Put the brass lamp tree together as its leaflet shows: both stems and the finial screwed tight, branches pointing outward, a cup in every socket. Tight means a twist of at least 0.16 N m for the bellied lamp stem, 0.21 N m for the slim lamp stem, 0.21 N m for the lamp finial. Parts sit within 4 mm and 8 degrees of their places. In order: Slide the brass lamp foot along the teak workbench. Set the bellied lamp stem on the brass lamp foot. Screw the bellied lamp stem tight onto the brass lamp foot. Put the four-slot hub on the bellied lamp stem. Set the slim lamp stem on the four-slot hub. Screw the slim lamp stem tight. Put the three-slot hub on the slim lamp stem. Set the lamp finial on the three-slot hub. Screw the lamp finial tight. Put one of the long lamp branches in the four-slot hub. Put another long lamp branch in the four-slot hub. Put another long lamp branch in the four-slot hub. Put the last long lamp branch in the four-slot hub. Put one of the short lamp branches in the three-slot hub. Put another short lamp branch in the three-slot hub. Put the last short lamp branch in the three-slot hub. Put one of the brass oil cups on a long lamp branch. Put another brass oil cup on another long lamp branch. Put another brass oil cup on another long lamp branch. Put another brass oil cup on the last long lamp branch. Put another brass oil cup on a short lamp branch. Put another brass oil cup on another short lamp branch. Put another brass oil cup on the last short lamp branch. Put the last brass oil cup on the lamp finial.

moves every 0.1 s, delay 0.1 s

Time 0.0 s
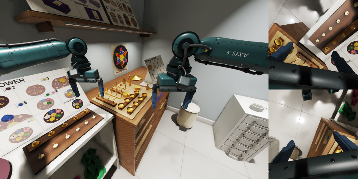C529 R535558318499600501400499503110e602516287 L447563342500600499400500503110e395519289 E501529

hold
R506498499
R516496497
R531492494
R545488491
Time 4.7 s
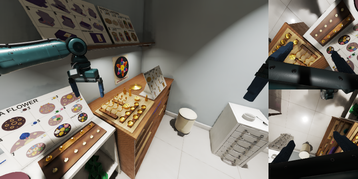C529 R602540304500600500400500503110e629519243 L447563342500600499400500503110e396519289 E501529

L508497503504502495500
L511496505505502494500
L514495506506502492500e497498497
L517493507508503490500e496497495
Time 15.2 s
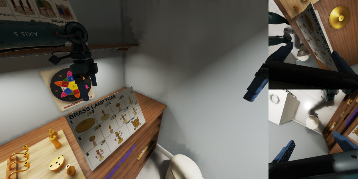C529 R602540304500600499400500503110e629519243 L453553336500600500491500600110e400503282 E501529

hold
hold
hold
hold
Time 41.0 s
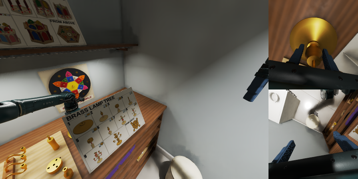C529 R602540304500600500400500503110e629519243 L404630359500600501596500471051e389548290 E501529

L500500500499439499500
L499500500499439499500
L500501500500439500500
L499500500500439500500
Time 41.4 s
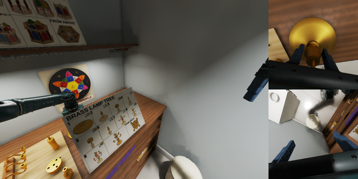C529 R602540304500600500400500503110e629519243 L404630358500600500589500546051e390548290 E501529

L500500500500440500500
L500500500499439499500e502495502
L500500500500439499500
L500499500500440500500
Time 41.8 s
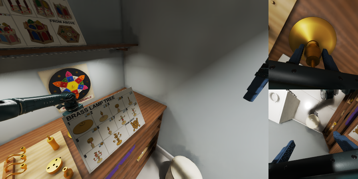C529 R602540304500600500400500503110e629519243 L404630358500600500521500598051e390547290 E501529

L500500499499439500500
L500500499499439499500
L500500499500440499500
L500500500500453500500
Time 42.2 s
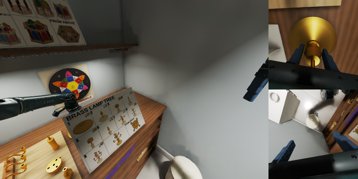C529 R602540304500600500400500503110e629519243 L404630358500600500438500579051e390546291 E501529

L500500500500476500500
L500500500500493500460
L500500500500500500460
L500500500500501500460
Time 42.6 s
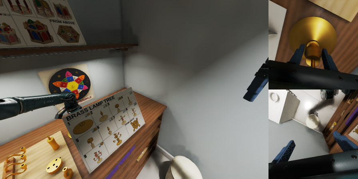C529 R602540304500600500400500503110e629519243 L404630358499600500416500555044e390545291 E501529

L500500501500500500460
L500500501500500500490
L500500500500500500490
L500500500500513500490
L500500501500537500500
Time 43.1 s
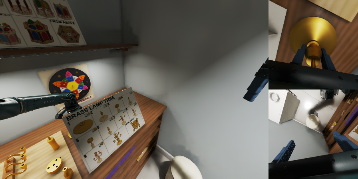C529 R602540304500600500400500503110e629519243 L404630358499600500417500555041e391545291 E501529

L499500501500554500500e499501500
L499500501500560501500
L499500501501560501500
L499500501501560500500
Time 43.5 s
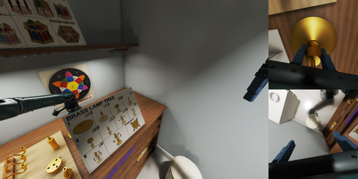C529 R602540304500600500400500503110e629519243 L404630358500600499468500595041e390546291 E501529

L499500501501561500500
L499500501501561500500e499499499
L500500502501561500500
L500500502501560500500
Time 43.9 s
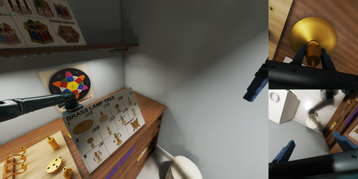C529 R602540304500600500400500503110e629519243 L404630358500600499553501585041e390547290 E501529

L500500502502561500500
L500500502502561500500
L500500502501560500500
L500500502501560500500
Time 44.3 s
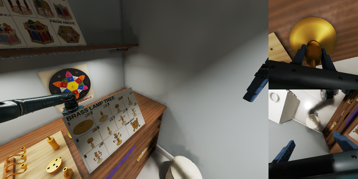C529 R602541304500600500400500503110e629519243 L404631358500600500599500514041e390548290 E501529

L500500502501560500500
L500500502501561500500e500500500
L500500501501561500500
L500500501501561500500
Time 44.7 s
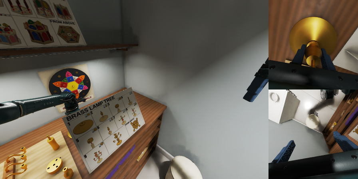C529 R602541304500600500400500503110e629520243 L404631358500600499567499425041e389549290 E501529

L501500501501560500500
L501500501501561500500
L500500501501561500500
L500500501501561500500e500498500
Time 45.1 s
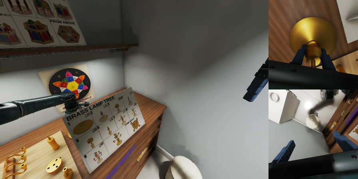C529 R602541304500600500400500503110e629519243 L404631358500600499486499401041e389551289 E501529

L500500501501561500500
L500500501501561500500
L500500501501561500500
L500500501501560500500
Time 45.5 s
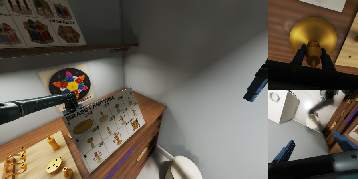C529 R602540304500600500400500503110e629519243 L404630358500600498421499439041e390550290 E501529

L500500501501547500500
L500500501501524499500
hold
hold
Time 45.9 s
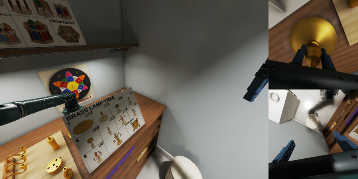C529 R602540304500600500400500503110e629519243 L404631358499600499400499498041e389551289 E501529

hold
L500500501500500499510
hold
hold
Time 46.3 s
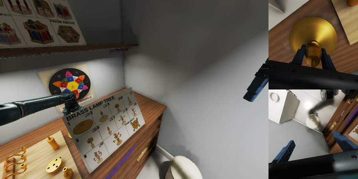C529 R602540304500600500400500503110e629519243 L404630358499600499400499500045e389551289 E501529

L500500499
L500500499500487500500
L500500500500465500500
L500500500500448500500e500496500
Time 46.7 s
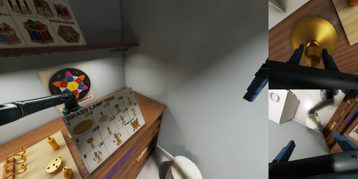C529 R602540304500600500400500503110e629519243 L404630358500600499400500493051e389551289 E501529

L500500500500442500500
L501500500500442500500
L501500500500442499500
L500500500500442499500
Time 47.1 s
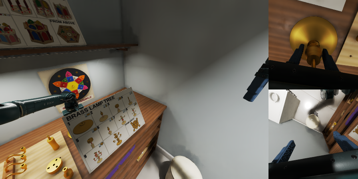C529 R602540304500600500400500503110e629519243 L404630358500600499434499424051e389550289 E501529

L500500500500442499500
L500500500499441500500e501495500
L500500500499441500500
L500500501500442500500
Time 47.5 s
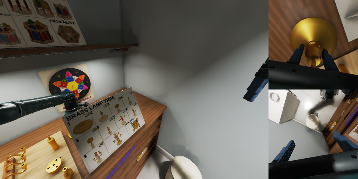C529 R602540304500600500400500503110e629519243 L404631358501600500513499401051e389549289 E501529

L500500501500442499500
L499500500500441499500
L500500500500441500500
L500500500500442500500
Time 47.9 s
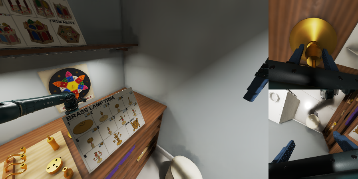C529 R602540304500600500400500503110e629519243 L404630358501600500583499444051e389549289 E501529

L500500500500441500500e501497502
L499500500500455500500
L500500500500477500500
L500500500500493500460
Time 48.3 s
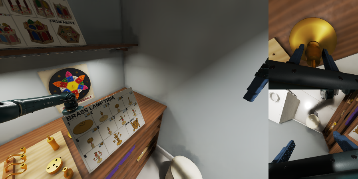C529 R602540304500600500400500503110e629519243 L404631358500600501598500518051e389548290 E501529

L500500500500499500460
L500500500500501500460
L500500500500501500460
hold
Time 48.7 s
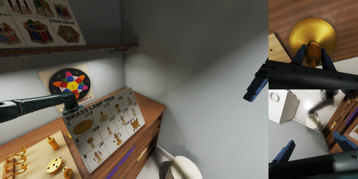C529 R602540304500600500400500503110e629519243 L404631358500600501597500524041e389548290 E501529

hold
L500500500500512500500
L500500500500532500500
L500500500500548500500
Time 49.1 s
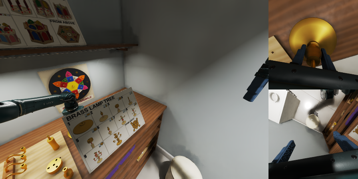C529 R602540304500600500400500503110e629519243 L404631358500600501599500512041e389548290 E501529

L500500500500553500500
L500500500500554500500e501498501
L500500500500554501500
L500500500501555501500
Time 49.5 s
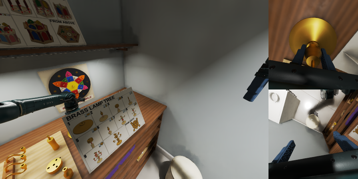C529 R602540304500600500400500503110e629519243 L405630358501600500574499433041e390548290 E501529

L499500500501555501500
L499500500501554501500
L499500501501554501500
L499500501501550501500
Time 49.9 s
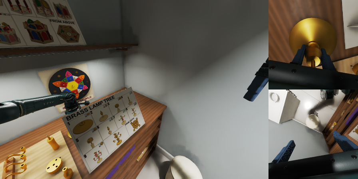C529 R602540304500600500400500503110e629519243 L405630358501600499515499401041e389549290 E501529

L499500501501540500500
L500500501500534500500
L500500501500531500500
L501500501500531500500
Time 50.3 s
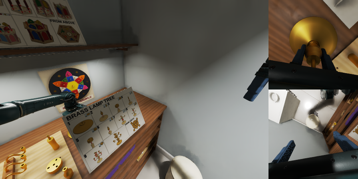C529 R602540304500600500400500503110e629519243 L404630358500600499462499408041e389550289 E501529

L501500501501532500500
L501500501501525500500e500497500
L501500500501514500500
hold
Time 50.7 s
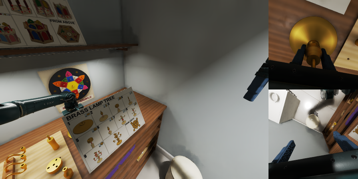C529 R602540304500600500400500503110e629519243 L404630358500600499432499427042e389550289 E501529

hold
L501500500500502500516
hold
hold
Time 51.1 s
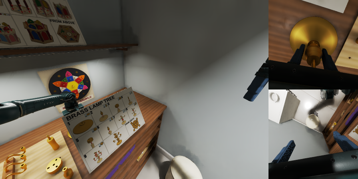C529 R602540304500600500400500503110e629519243 L405630358500600499430500429052e389550289 E501529

hold
L500499500
L500493500
L500486500
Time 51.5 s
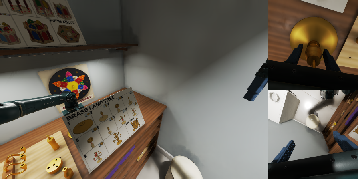C529 R602540304500600500400500503110e629519243 L405630358500600499429500429057e389550289 E501529

L499476500
L499468499500499500514
L498456497499496500500
L497451492499493500500
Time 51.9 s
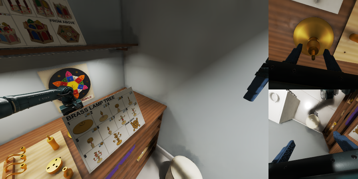C529 R602540304500600500400500503110e629519243 L404619358500600500430500428065e388546288 E501529

L493459484498485502500
L488474474497475503500
L483489465497466504500
L479497458497459505500
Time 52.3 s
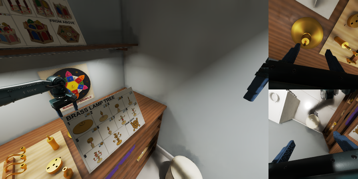C529 R602540304500600500400500503110e629519243 L399603348497600496458495409071e380539279 E501529

L478500455497456507500e480497467
L479501455498456507500
L480502456499457508500
L480506459499460508500
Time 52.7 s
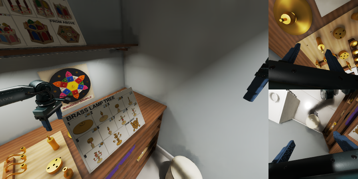C529 R602540304500600500400500503110e629519243 L391604332491599491513492401071e374539268 E501529

L484517468499468506500
L489530477500477505500
L494537487500487503500
L497535495500494501500
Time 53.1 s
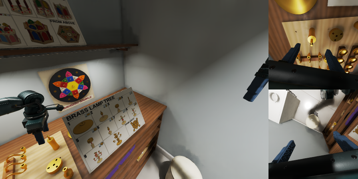C529 R602540304500600500400500503110e629519243 L386612319487598486553495415071e369542257 E501529

L499522499
hold
hold
hold
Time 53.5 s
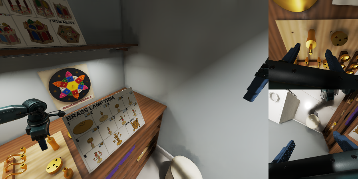C529 R602540304500600500400500503110e629519243 L385620318487598486555495417071e369544258 E501529

B500500501
B502497508
B505493521
B509487536
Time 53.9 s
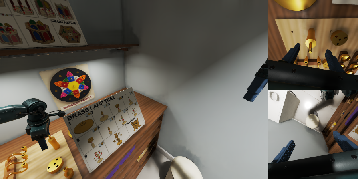C529 R602540304500600500400500503110e629519242 L385620319487598486555495417071e369544259 E501529

B513483550
B517479562
B519477569
B520475574
